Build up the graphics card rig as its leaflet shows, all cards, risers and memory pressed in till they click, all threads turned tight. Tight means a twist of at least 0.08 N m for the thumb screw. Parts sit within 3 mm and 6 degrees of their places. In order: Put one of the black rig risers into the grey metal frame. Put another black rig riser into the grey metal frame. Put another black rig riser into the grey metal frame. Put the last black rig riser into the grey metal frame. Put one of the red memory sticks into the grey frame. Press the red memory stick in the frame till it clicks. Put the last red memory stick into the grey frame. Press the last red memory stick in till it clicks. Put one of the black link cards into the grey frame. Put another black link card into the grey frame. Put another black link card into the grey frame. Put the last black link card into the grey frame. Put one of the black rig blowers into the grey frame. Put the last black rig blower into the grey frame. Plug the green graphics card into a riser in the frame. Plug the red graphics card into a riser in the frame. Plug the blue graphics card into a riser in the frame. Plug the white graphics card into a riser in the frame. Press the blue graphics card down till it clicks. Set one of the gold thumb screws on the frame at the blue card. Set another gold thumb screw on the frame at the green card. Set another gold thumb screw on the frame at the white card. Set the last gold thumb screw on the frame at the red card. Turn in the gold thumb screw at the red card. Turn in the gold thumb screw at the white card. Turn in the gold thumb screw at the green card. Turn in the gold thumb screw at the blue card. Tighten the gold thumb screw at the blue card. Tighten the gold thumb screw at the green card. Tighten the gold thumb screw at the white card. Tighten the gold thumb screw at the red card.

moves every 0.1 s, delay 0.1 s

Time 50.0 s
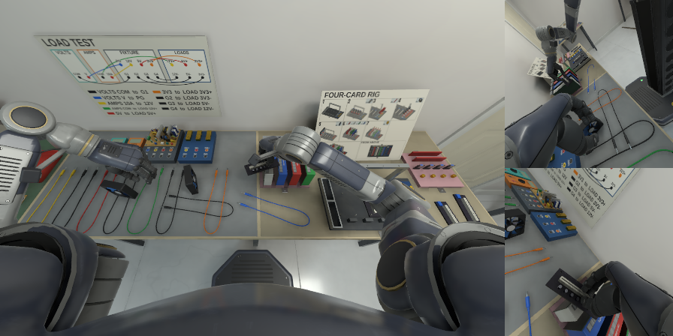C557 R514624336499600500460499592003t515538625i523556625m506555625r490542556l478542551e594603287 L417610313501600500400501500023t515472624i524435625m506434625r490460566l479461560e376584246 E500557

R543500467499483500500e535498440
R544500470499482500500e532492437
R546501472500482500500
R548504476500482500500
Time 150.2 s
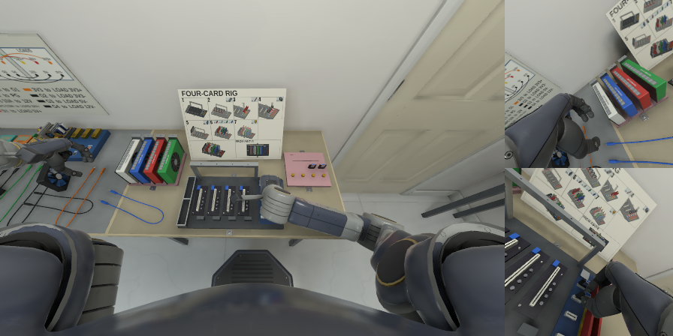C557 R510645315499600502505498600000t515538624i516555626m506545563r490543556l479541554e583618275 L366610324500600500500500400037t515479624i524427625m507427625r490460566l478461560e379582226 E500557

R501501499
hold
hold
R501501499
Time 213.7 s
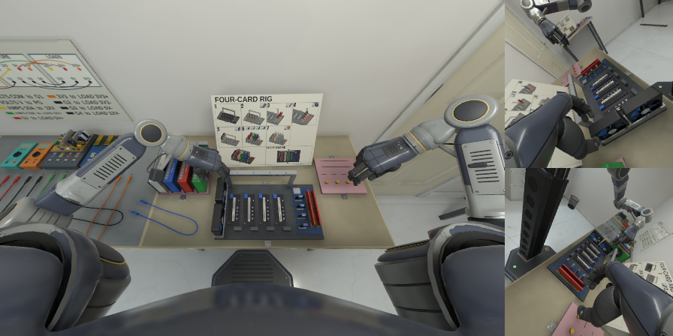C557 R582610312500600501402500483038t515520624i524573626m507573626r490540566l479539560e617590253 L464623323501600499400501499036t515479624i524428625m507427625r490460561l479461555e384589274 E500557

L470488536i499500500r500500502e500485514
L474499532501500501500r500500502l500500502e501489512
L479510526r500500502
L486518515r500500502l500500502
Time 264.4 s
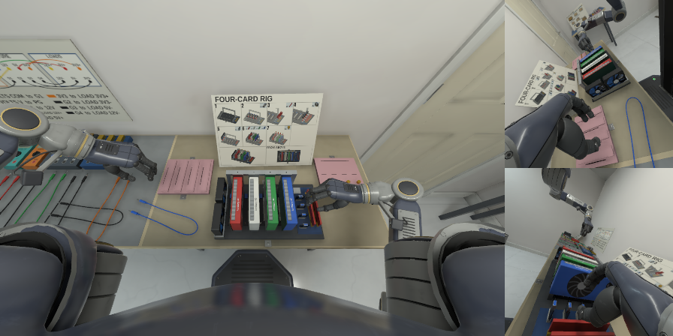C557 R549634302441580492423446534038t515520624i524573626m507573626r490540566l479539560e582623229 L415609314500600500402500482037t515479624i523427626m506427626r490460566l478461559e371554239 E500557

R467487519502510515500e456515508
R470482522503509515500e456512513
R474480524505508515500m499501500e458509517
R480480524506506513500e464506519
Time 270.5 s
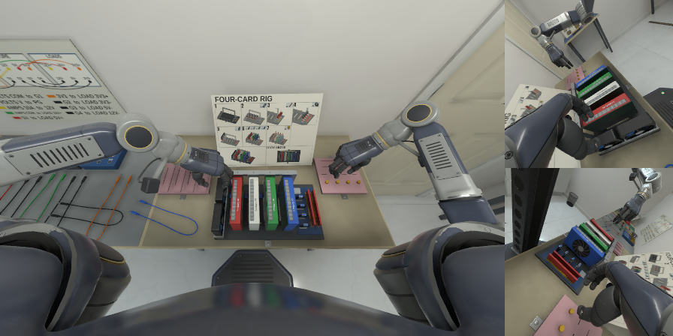C557 R576623326500600500401500483038t515520625i524573626m506573625r490540566l479539560e615592263 L471612310499600500400499491039t515480624i523426626m506426626r490460566l478461559e377546275 E500557

L554502495e541487553
L554502496501502499500e545489549
L554501495500503499500e552492545
L554501496500502500500e554494540
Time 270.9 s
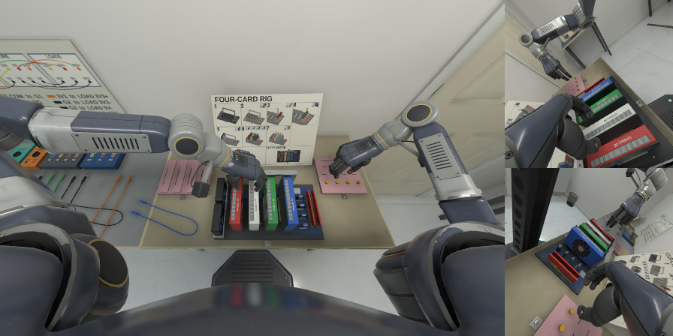C557 R576623326500600500401500483038t515520625i524573626m506573625r490540566l479539560e615592263 L498613307500600500400500496039t515480624i523426626m506426626r490460566l478461559e395540299 E500557

L553502496501502500500e555497533
L550504496501502499500e552501526
L544508496501502499500e547505520
L534515497e538510515
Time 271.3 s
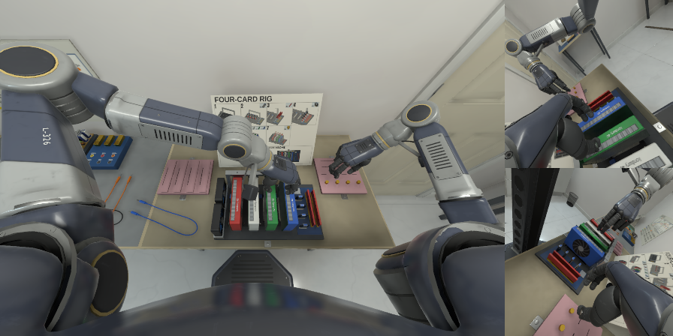C557 R576623326500600500401500483038t515520625i524573626m506573625r490540566l479539560e614592263 L521615305499600500400499499039t515480624i523426626m506426626r490460566l478461559e419538314 E500557

L520521498e526512509
L508520499e513511505
L501511500e505506502
L499502499500501499500
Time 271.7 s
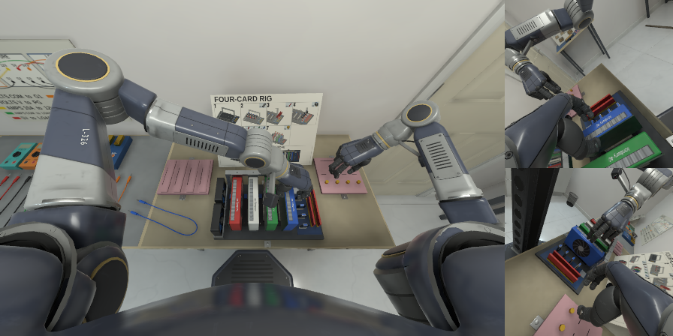C557 R576623326500600500401500483038t515520625i524573626m506573625r490540566l479539560e614592263 L529622305499600500400499500039t515480624i523426626m506426626r490460566l478461559e431542318 E500557

L498500499
hold
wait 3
L498499499
hold
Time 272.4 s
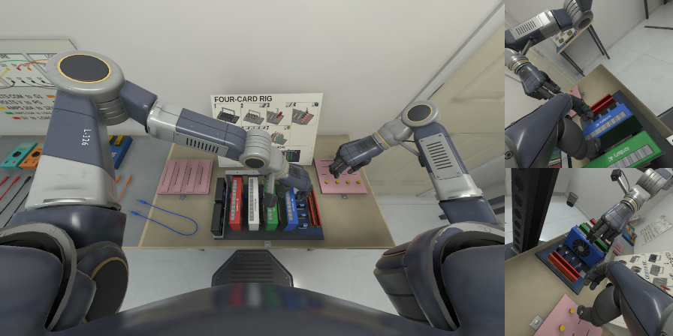C557 R576623326500600500401500483038t515520625i524573626m506573625r490540566l479539560e614592263 L529623305500600500400500501039t515480624i523426626m506426626r490460566l478461559e431543318 E500557

hold
L502507498500499503500
L504515498500499505500
L503516499
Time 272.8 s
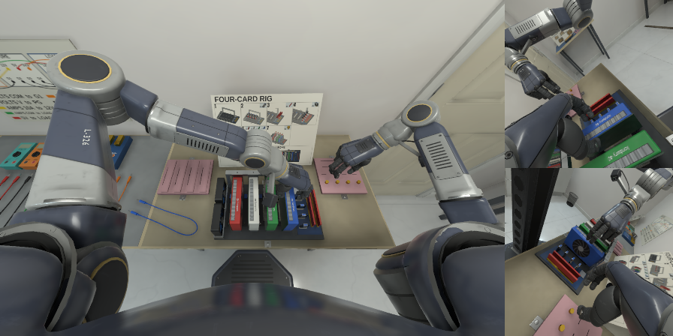C557 R576623326500600500401500483038t515520625i524573626m506573625r490540566l479539560e615592263 L529624305498600500400498500039t515480624i523426626m506426626r490460566l478461559e433543319 E500557

L500513499
L498507499
hold
hold
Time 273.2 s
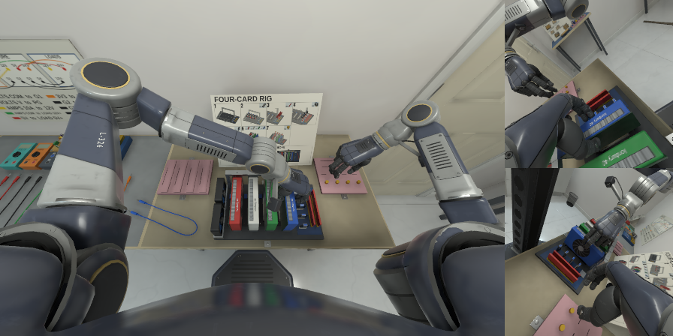C557 R576623326500600500401500483038t515520625i524573626m506573625r490540566l479539560e614592263 L530630305495600500400495500039t515480624i523426626m506426626r490460566l478461559e435546319 E500557

hold
L499500499t500496501i500505500m500505500
Lt500495501i500506500m500506500
Lt500495500i500506500m500506500
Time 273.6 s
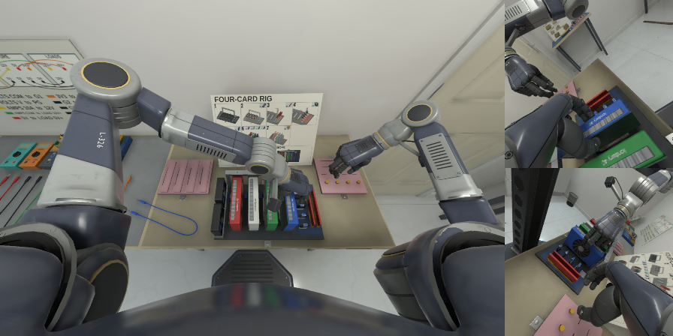C557 R576623326500600500401500483038t515520625i524573626m506573625r490540566l479539560e614592263 L529630305496600500400496500035t515479625i523429626m506428626r490460566l478461559e435546320 E500557

Lt500499500
Lt501483496i499508498m500508497r500499499l501500499
Lt503468489i498515495m500515494r500500497l501500497
Lt505456481i498521493m499520491
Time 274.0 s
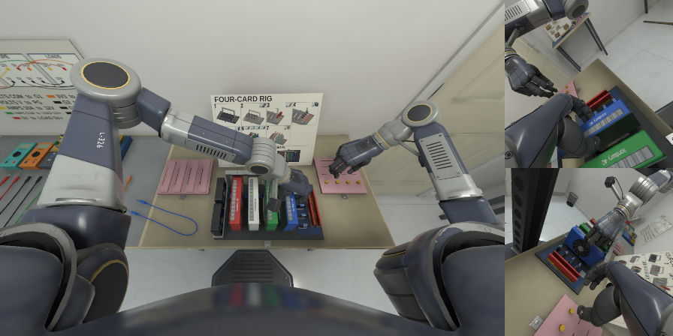C557 R576623326500600500401500483038t515520625i524573626m506573625r490540566l479539560e614592263 L529630305496600500400496500030t515477625i523432626m506431626r490460565l479461559e435546320 E500557

Li498521493r500500497
Li498522492m499521490r500500497l501499497
hold
Lr500500497
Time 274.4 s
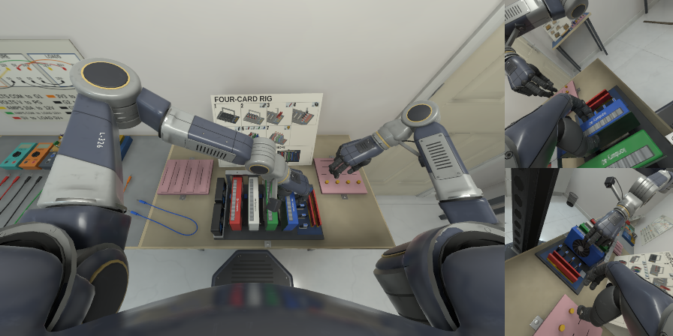C557 R576623326500600500401500483038t515520625i524573626m506573625r490540566l479539560e614592263 L529630305496600500400496500028t515475625i524432625m506432625r490460561l479460555e435546320 E500557

Lr500499497l500500498
hold
Lm498521491r500499498l500500498
hold
hold
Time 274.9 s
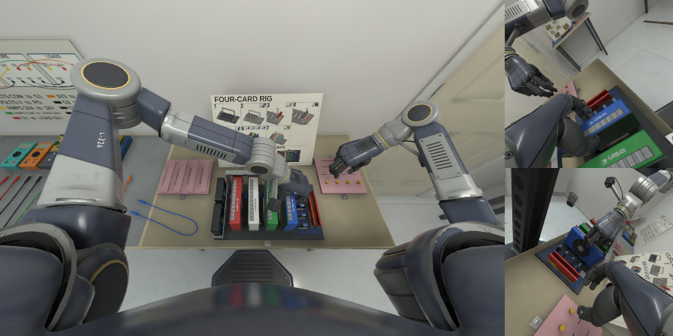C557 R576623326500600500401500483038t515520625i524573626m506573625r490540566l479539560e614592263 L529630305495600500400495500028t515475625i524432625m506432625r490459558l479460552e435546320 E500557

L496501499500499498500r500499499l500499499
L493502500500498496500
L493504500e494501499
L495507499r499499499l500499499
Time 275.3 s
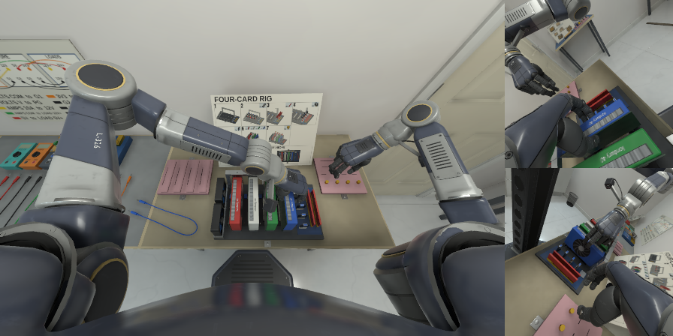C557 R576623326500600500401500483038t515520625i524573626m506573625r490540566l479539560e614592263 L528630305499600500400499498028t515475625i524432625m506432625r490458557l478459551e433547319 E500557

L496509499
L496511499
L495513499500500501500
L494514500
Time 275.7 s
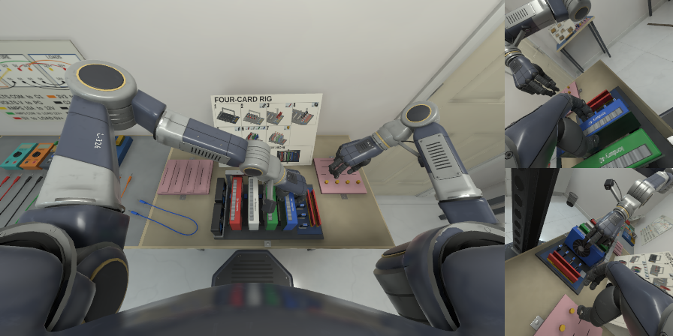C557 R576623326500600500401500483038t515520625i524573626m506573625r490540566l479539560e614592263 L529631305500600500400500498028t515474624i524432625m506431625r490458556l478458551e433547320 E500557

L495514500
hold
L496508500
L497504499
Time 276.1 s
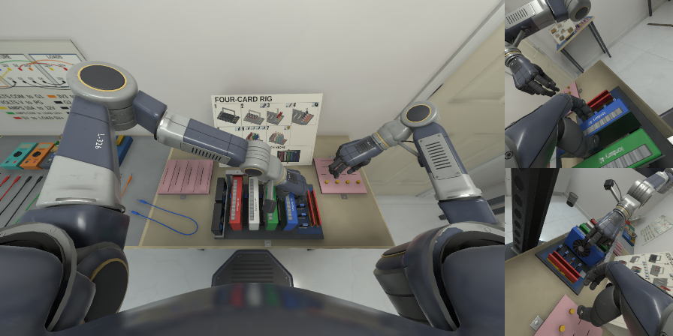C557 R576623326500600500401500483038t515520625i524573626m506573625r490540566l479539560e615592263 L529631306500600500400500498028t515474624i524432625m506431625r490458556l478458551e433547320 E500557

L498503499
hold
hold
L496501499500500499500
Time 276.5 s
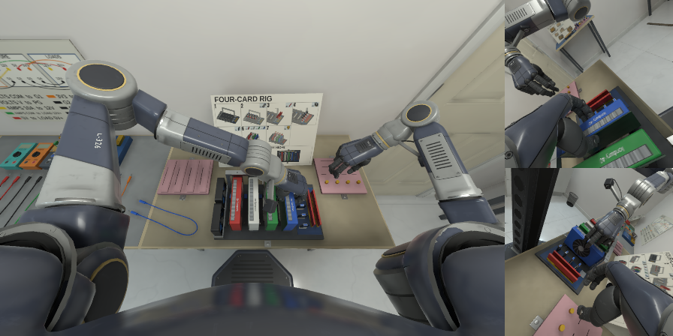C557 R576623326500600500401500483038t515520625i524573626m506573625r490540566l479539560e614592263 L529630305499600500400499498028t515475624i524432625m506431625r490458556l478458551e433547319 E500557

L495499499500501498500
L496496499
L497493499500500499500
hold
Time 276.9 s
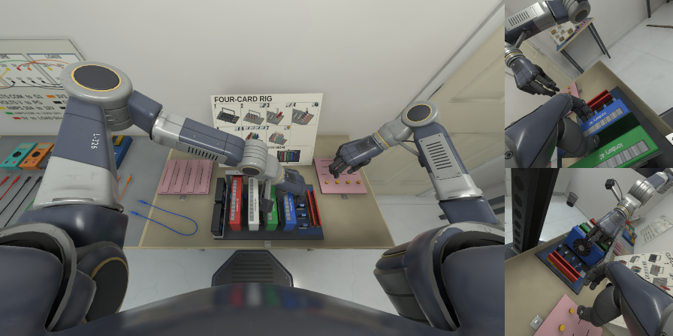C557 R576623326500600500401500483038t515520625i524573626m506573625r490540566l479539560e614592262 L527630305501600500400501499028t515475624i524432625m506432625r490458556l478458551e431547319 E500557

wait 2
R499499498
Lt505458481i497521493m500520491r500499500l502502504
hold
Ll501502504
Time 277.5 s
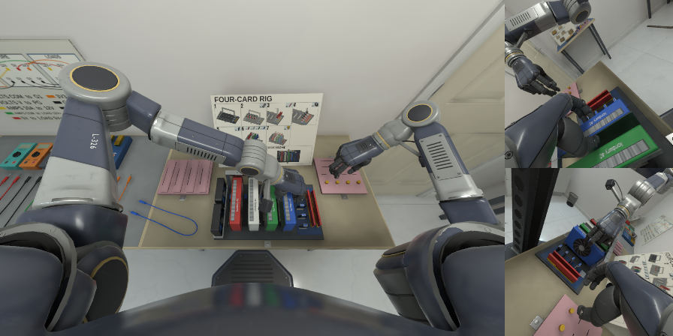C557 R576623326500600500401500483038t515520625i524573626m506573625r490540566l479539560e614592262 L527630305502600500400502499028t515475625i524432625m506432625r490457556l478459551e430547319 E500557

Lt504458481l501502504
Ll502502503
Ll502502503
hold
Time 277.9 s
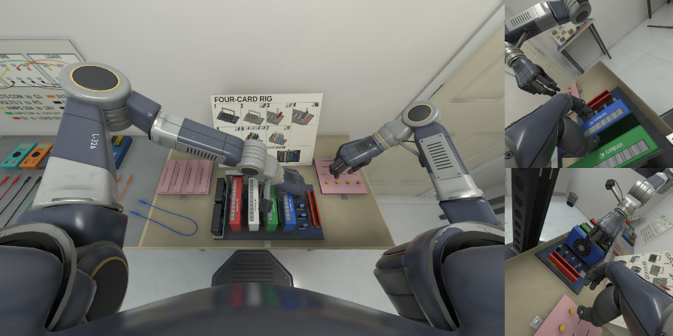C557 R576623325500600500401500483038t515520625i524573626m506573625r490540566l479539560e614592262 L527630305502600500400502499028t515475625i524432625m507432625r490457556l480462557e430547318 E500557

hold
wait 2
L499498498500500501500e503495500
L498501499500500502500
L497504499
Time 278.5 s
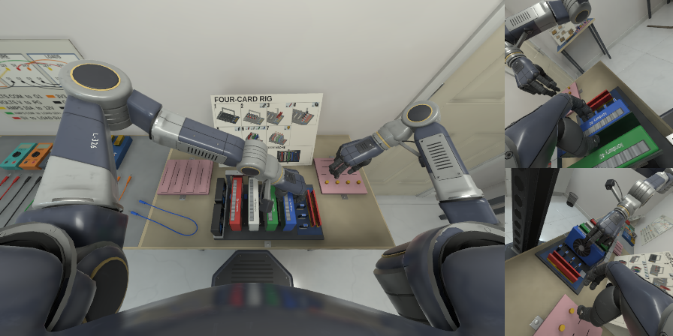C557 R576623326500600500401500483038t515520625i524573626m506573625r490540566l479539560e614592262 L528630305501600500400501499028t515475624i524432625m507432625r490457556l480463558e431547319 E500557

L497506499
L496508499
L495510499
L494512499
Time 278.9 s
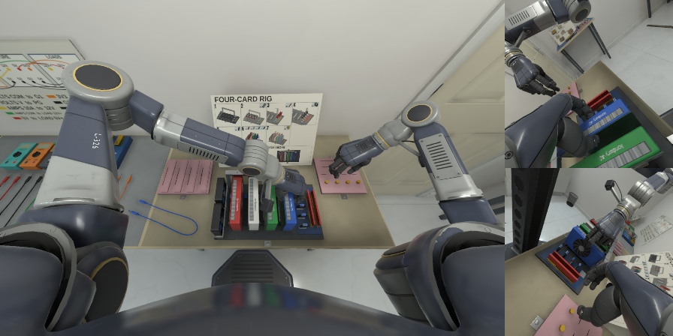C557 R576623326500600500401500483038t515520625i524573626m506573625r490540566l479539560e614592263 L528630305501600500400501499028t515475624i524432625m507431625r490457556l480463558e431547319 E500557

L494515499
L494516499
L493517500
L493518500
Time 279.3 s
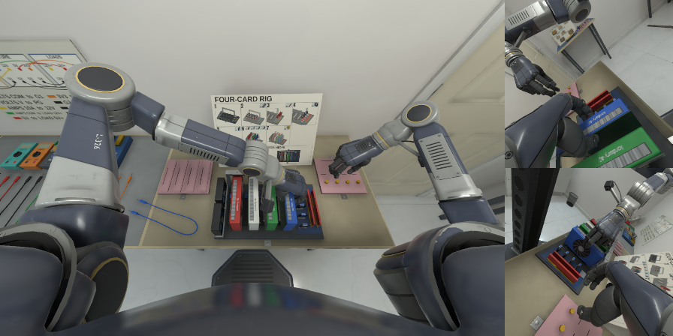C557 R576623326500600500401500483038t515520625i524573626m506573625r490540566l479539560e615592263 L529631306502600500400502499028t515474624i524431625m507431625r490457556l480463558e432548320 E500557

L493517500
L495511500
L496505500
L496505499
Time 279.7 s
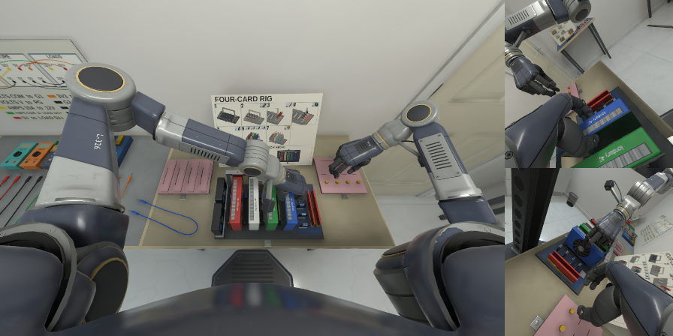C557 R576623326500600500401500483038t515520625i524573626m506573625r490540566l479539560e615592263 L529631306501600500400501499028t515474624i524431625m507431625r490457556l480463558e432548320 E500557

L496505499
hold
hold
L496504499
L496502499e502497500
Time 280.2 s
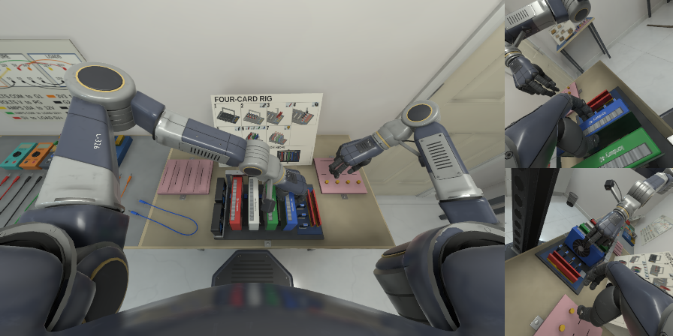C557 R576623326500600500401500483038t515520625i524573626m506573625r490540566l479539560e614592263 L529630305501600500400501499028t515474624i524431625m507431625r490457556l480463558e432548319 E500557

L496501499500500502500
L497500499
L497498499
L497497499
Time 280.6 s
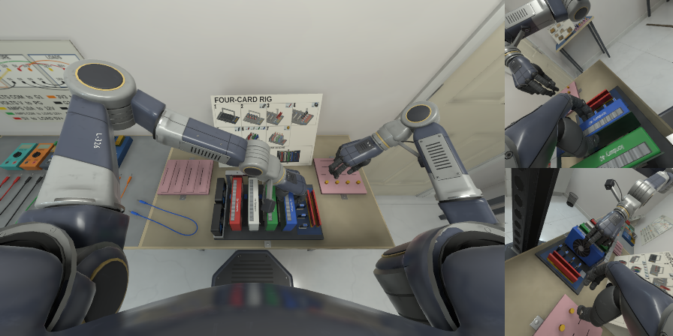C557 R576624326500600500401500483038t515520625i524573626m506573625r490540566l479539560e614592262 L528631305500600500400500499028t515474624i524431625m507431625r490457556l480463558e432547319 E500557

hold
hold
L499496499
L500495499
L501493499
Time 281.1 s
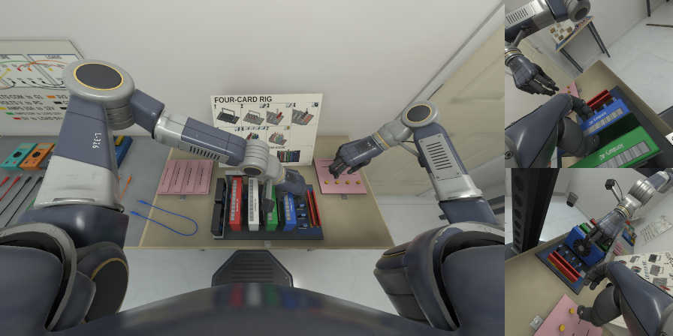C557 R576623326500600500401500483038t515520625i524573626m506573625r490540566l479539560e614592262 L528630305499600500400499499028t515474624i524431625m507431625r490457556l480463558e432546319 E500557

L501491499
L501489498
L501488498
L500489498
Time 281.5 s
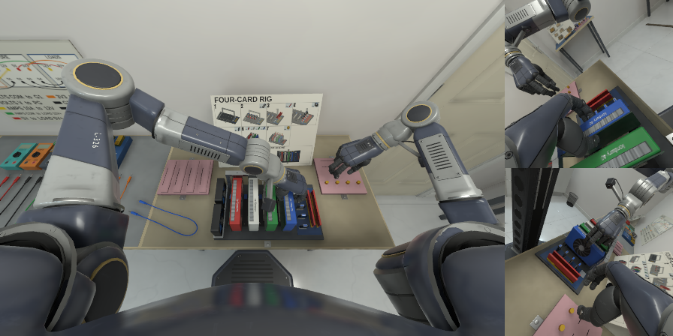C557 R576623325500600500401500483038t515520625i524573626m506573625r490540566l479539560e614592262 L528629305499600500400499499028t515475624i524432625m507431625r490457556l480463558e432546319 E500557

L498496498
L498498499
L499498500
L499498499
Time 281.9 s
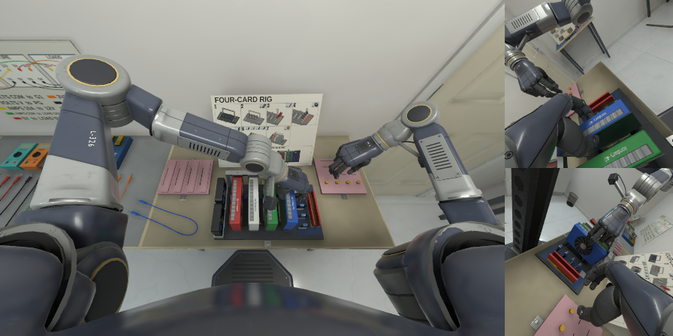C557 R576624326500600500401500483038t515520625i524573626m506573625r490540566l479539560e614592262 L529626305499600500400499499028t515475624i524432625m507431625r490457556l480463558e432545319 E500557

hold
hold
hold
hold
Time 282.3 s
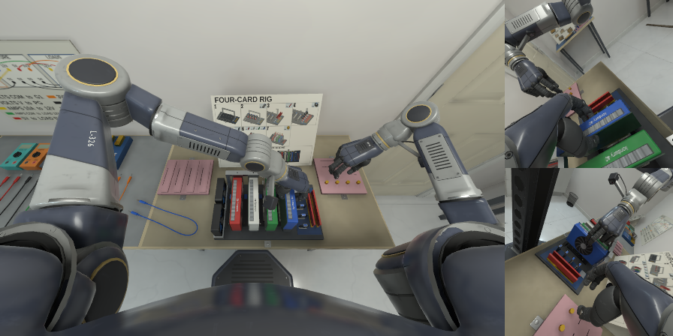C557 R576623326500600500401500483038t515520625i524573626m506573625r490540566l479539560e614592262 L529626305499600500400499499028t515475624i524432625m507431625r490457556l480463558e432544319 E500557

L499499498
hold
hold
hold
L498502499500499499500
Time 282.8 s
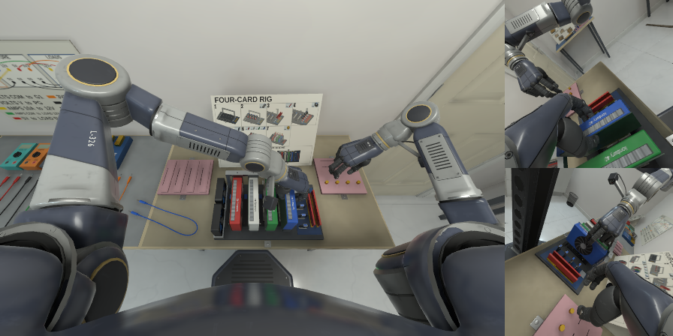C557 R576623326500600500401500483038t515520625i524573626m506573625r490540566l479539560e614592262 L529626305499600500400499499028t515475624i524432625m507431625r490457556l480463558e432544319 E500557

L497505499500498497500
L498504499
L499502498e502500500
L499501498
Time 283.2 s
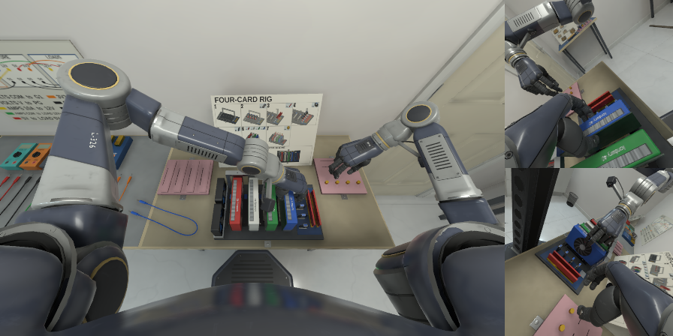C557 R576623326500600500401500483038t515520625i524573626m506573625r490540566l479539560e614592262 L528628305502600500400502497028t515475624i524432625m507431625r490457556l480463558e431546319 E500557

L499501498
L499502499
L499503499
hold
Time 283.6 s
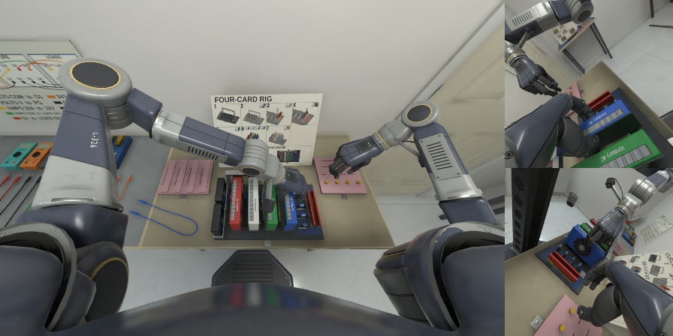C557 R576623326500600500401500483038t515520625i524573626m506573625r490540566l479539560e614592262 L528629305502600500400502497028t514475624i524432625m507431625r490457556l480463558e431546319 E500557

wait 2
L497503499
L496504499
L496506499
L496508499
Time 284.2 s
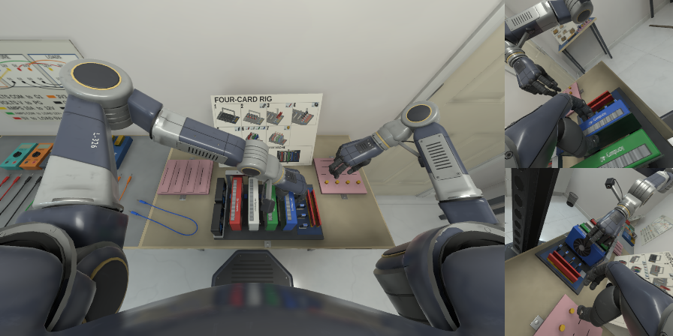C557 R576623326500600500401500483038t515520625i524573626m506573625r490540566l479539560e614592263 L528629305502600500400502497028t514474624i524432625m507431625r490457556l480463558e431546319 E500557

L495510499
L495511499
L495512499
L496512500
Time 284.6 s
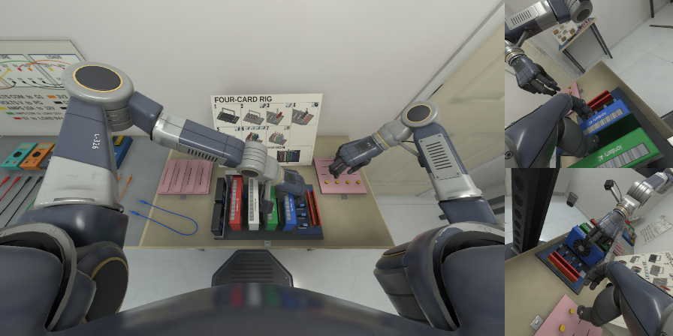C557 R576623326500600500401500483038t515520625i524573626m506573625r490540566l479539560e614592263 L528631305503600500400503497028t514474624i524431625m507431625r490457556l480463558e431548319 E500557

hold
L495511499
L496506499
L497501499e502497500
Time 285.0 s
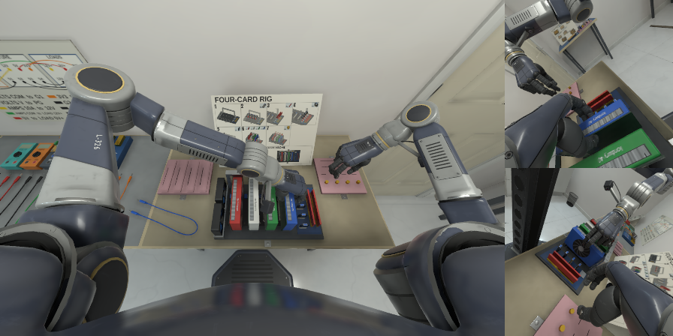C557 R576623326500600500401500483038t515520625i524573626m506573625r490540566l479539560e614592263 L529631305503600500400503497028t514474624i524431625m507430625r490457556l480463558e431548320 E500557

L498501499
hold
hold
L497501499
